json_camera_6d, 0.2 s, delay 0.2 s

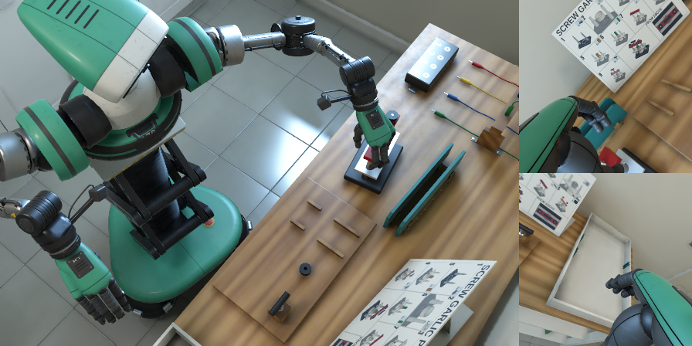R -301 226 1095, 2 50 86, 65 65 -39, 96, tips 15 -12 123, 21 106 124, 4 106 125, -13 107 122, -28 104 102. L 265 -47 1370, 2 51 86, -51 -74 45, 52, tips 15 -13 124, 23 -80 125, 6 -80 125, -10 -40 66, -21 -39 59. Base. Camera 2223, -2 -50 -86
{"right": {"position": [-0.301, 0.226, 1.095], "rotation": [0.759, -0.567, 0.318, 0.650, 0.651, -0.392], "gripper": 0.096, "thumb": [0.015, -0.012, 0.123], "index": [0.021, 0.106, 0.124], "middle": [0.004, 0.106, 0.125], "ring": [-0.013, 0.107, 0.122], "little": [-0.028, 0.104, 0.102]}, "left": {"position": [0.265, -0.047, 1.370], "rotation": [-0.860, 0.447, -0.244, -0.509, -0.735, 0.447], "gripper": 0.052, "thumb": [0.015, -0.013, 0.124], "index": [0.023, -0.080, 0.125], "middle": [0.006, -0.080, 0.125], "ring": [-0.010, -0.040, 0.066], "little": [-0.021, -0.039, 0.059]}, "base": [0.000, 0.000, 0.000]}

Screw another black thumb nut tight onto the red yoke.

{"right": {"position": [-0.301, 0.227, 1.095], "rotation": [0.759, -0.568, 0.318, 0.651, 0.651, -0.392], "gripper": 0.096, "thumb": [0.015, -0.012, 0.123], "index": [0.021, 0.106, 0.124], "middle": [0.004, 0.106, 0.125], "ring": [-0.013, 0.107, 0.122], "little": [-0.028, 0.104, 0.102]}, "left": {"position": [0.214, 0.040, 1.352], "rotation": [-0.856, 0.454, -0.249, -0.517, -0.731, 0.446], "gripper": 0.053, "thumb": [0.016, -0.013, 0.124], "index": [0.023, -0.081, 0.125], "middle": [0.006, -0.079, 0.125], "ring": [-0.010, -0.040, 0.066], "little": [-0.021, -0.039, 0.059]}, "base": [0.000, 0.000, 0.000]}
